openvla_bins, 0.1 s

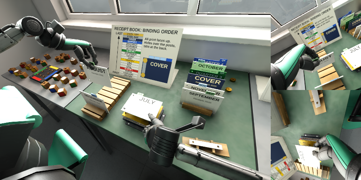R 60 107 483, -25 -45 86, 32 80 51, 0, tips 16 40 123, 24 55 126, 6 53 125, -10 43 56, -22 41 51. L -179 -103 524, 33 75 57, -48 65 -58, 0, tips 15 -40 124, 23 -53 125, 6 -53 125, -10 -41 57, -22 -41 52. Base. Head 38 36. Camera 1240, -12 -71 -69

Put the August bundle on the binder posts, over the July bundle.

128 128 128 128 128 128 1 128 125 128 128 130 128 128 130 128 128 128 128 128 128 128 138 121 118 123 130 130 0 128 128 128 128 128 128 128 128 128 128 128 128 128 128 128 128 128 128 128 128
